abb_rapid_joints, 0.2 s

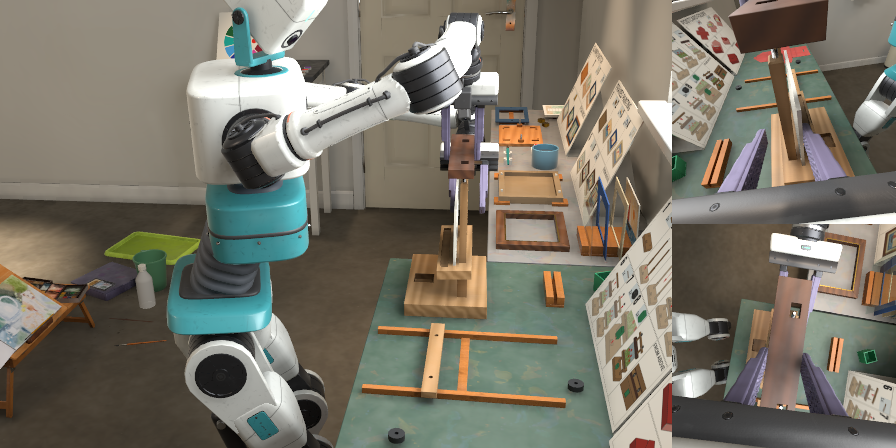R joints 117 24 -97 94 -64 78 -6, 455 -15 313, 7 25 -97, 96 -27 0, 47. L joints 70 39 -77 73 135 -73 95, 489 57 168, -24 -83 -50, -96 27 0, 50. Torso joints 346. Base. Camera 62 -1485 796, 8 92 -38, 99 -11 -4
T_ROB_R: MoveAbsJ [116.8,24.1,-96.8,93.6,-64.1,78.2,-5.8], vmax, fine, tool0;
T_ROB_R: g_MoveTo 47.4;
T_ROB_L: MoveAbsJ [69.8,38.9,-77.2,73.3,135.1,-72.5,94.7], vmax, fine, tool0;
T_ROB_L: g_MoveTo 50.1;
Set_torso [345.7];
Set_base [0.0,0.0,0.0];

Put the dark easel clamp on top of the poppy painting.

T_ROB_R: MoveAbsJ [115.9,24.7,-97.3,95.0,-65.2,77.0,-5.4], vmax, fine, tool0;
T_ROB_R: g_MoveTo 37.7;
T_ROB_L: MoveAbsJ [69.8,38.9,-77.2,73.4,135.1,-72.5,94.7], vmax, fine, tool0;
